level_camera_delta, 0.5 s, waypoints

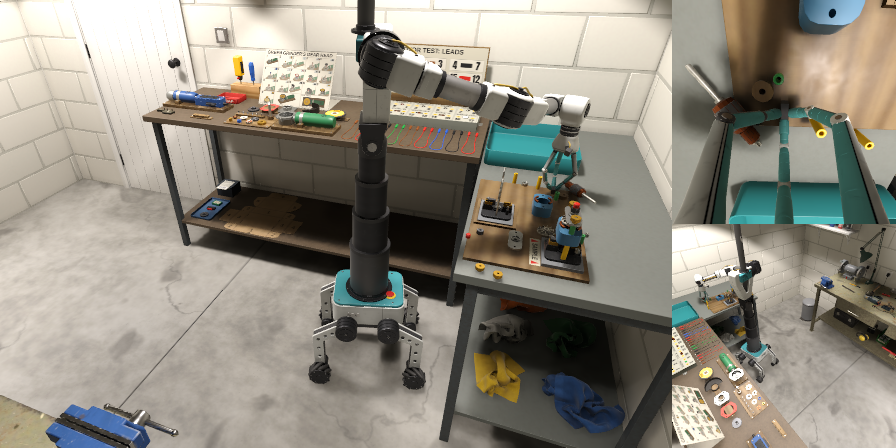R 776 783 1426, 0 100 0, -66 0 75, 7, tips 0 -10 199, 10 7 199, -7 4 198. Base. Camera 1658, -1 54 84, 100 2 0

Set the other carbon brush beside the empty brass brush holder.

R428411455500448500493t500512496i485487493m512493495 B500500500
